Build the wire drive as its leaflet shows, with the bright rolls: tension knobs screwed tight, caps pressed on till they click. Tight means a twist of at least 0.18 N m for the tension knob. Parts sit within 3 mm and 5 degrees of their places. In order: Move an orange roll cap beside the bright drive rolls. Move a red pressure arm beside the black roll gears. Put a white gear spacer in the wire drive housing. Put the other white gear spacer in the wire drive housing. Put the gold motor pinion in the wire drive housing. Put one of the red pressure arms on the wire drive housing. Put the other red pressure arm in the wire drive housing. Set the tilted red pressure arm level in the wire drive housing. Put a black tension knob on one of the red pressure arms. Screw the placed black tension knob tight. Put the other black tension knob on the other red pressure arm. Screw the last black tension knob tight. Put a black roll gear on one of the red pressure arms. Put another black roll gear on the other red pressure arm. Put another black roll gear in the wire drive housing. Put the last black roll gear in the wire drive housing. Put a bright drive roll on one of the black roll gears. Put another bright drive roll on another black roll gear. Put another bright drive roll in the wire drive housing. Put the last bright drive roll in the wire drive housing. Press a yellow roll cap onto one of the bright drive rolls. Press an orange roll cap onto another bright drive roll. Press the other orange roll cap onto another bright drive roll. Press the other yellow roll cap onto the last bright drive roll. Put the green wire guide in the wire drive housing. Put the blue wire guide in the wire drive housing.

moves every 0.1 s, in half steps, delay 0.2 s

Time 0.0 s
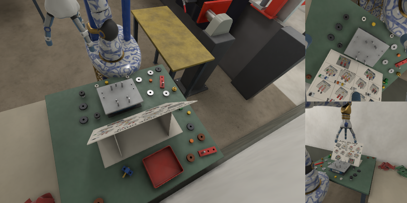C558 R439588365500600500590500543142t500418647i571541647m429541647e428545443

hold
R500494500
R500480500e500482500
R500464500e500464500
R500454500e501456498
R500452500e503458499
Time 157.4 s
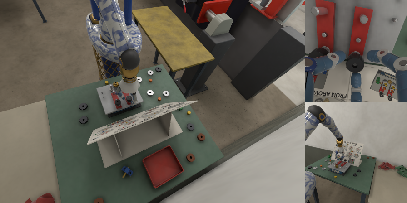C558 R487657349500600500599500517040t500472646i525514647m476514646e452548407

R500502500502390501500
R500500500502390501500
R500500500500414500500
R500500500500460500500
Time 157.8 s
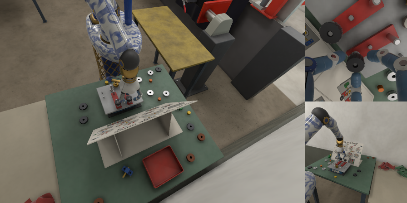C558 R487657349500600500546500589040t500472646i525514647m476514646e443552404

R500500500500490500500
hold
Rt500505500i495497500m504497500
Rt500510500i491495500m508495500
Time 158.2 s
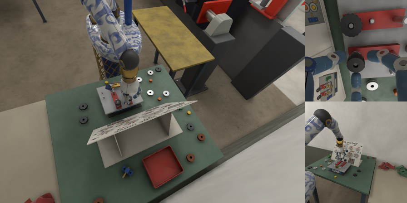C558 R487657349500600500518500598040t500472646i525514647m476514646e442553403

Rt500502500i496498499m504498499
Rt500500501i499499500m501500500
Rt500501500i498499500m501500500
Rt500507498i492495497m508496498
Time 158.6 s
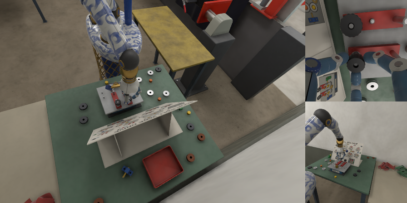C558 R487657349500600500519500598028t500478647i519511647m481511646e442553403

Rt500512495i486492493m514492494
Rt500512495i486492493m513492493
R500498500500524500500t500509496i489494495m510494495
R500498500498568499500
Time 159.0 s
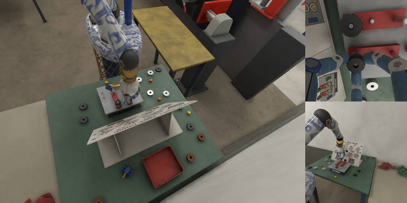C558 R487658349500600500519500598025t500479646i517510646m483510646e442553403

R502498501498600499500
R499498502498610499500t500510496i487493494m511492494
R499498502498610499500t500512495i485493493m512491493
R499498502499610497500t500513494i484492491m514490492
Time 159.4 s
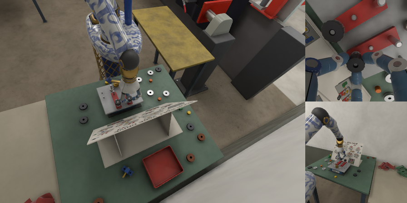C558 R487658349500600500567500575025t500479646i518509646m483511646e445551405

R499496502499610497500i484492492
R499496502498610499500i485492492
R501496503500610500500t500512495
R501496503499610497500
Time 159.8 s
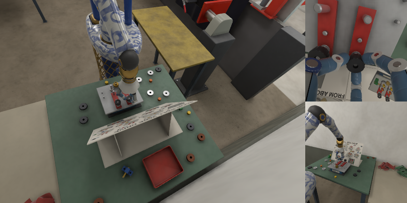C558 R487658348500600500600500502024t500479646i517509646m483510646e452548407

R501496503499610497500
R501496503498610499500
R501496503500610500500
R501496503499610497500
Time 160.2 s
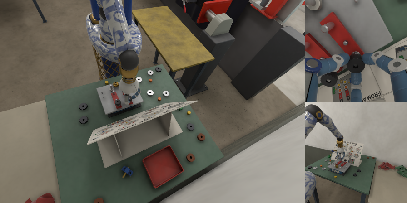C558 R487658348500600500569500428024t500480646i517510646m483510646e458547410

R501496503499610497500
R501496503498610499500
R502496504500610500500
R502496504501610498500
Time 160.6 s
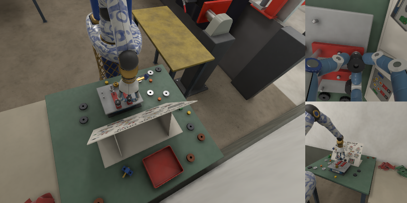C558 R486658348500600500483500401024t500480646i517510646m483511646e465546412

R502496504499610497500
R502496504498610499500e520500509
R502496504500610500500
R502496504500610500500
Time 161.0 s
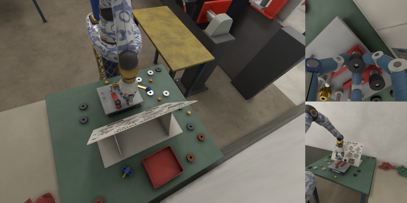C558 R486658348500600500416500446024t500481646i518510646m483512646e471547414

R502496504500610500500i483491491m514488491
R502496504499610497500
R502496504499610497500
R502496504500610500500
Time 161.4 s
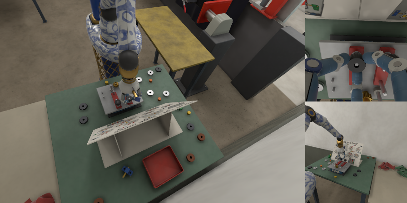C558 R486658348500600500403500525024t500480646i518510646m484511646e476547416

R502498504502586501500t500506498i491496496m507494496
R502496504500542500500t500501500i500501500m500501500
Rt500499500i500501500m499501500
R501498503t500499499i500501499m498501500
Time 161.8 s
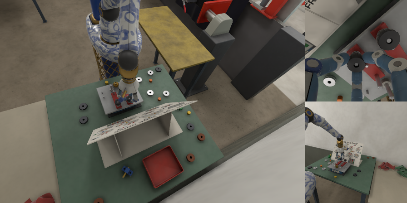C558 R486658348500600500433500574025t500479646i519509647m484511646e481549417

Rt500498499i500501499m497501500
Rt500498499i501501499m497502500
Rt500495500i503503500m495502501
R500500500500492500500i503503500m495501500
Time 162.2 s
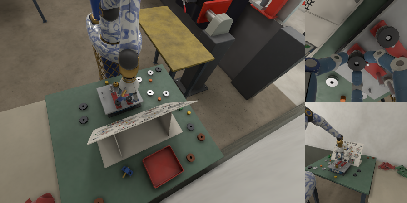C558 R487658349500600500434500575030t500477646i521511646m482512646e481548417

R500500500500454500500m496501501
R498500499502414501500i501501500
R500498500502394501500
R500498500500390500500m499500500
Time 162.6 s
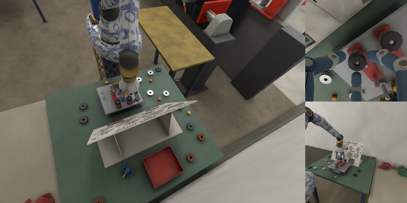C558 R487658349500600500419500558039t500473646i524514646m477514646e480548417

R500500500500390500500
R498500499499390502500
R500498500499390502500
R500498500500390500500
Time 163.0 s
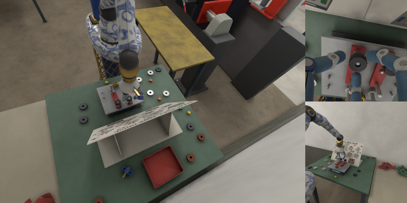C558 R487658349500600500402500480040t500472646i524514646m476514647e474547415

R500500500502390501500
R500500500502390501500
R500500500502390501500
R498500499502390501500e468500488
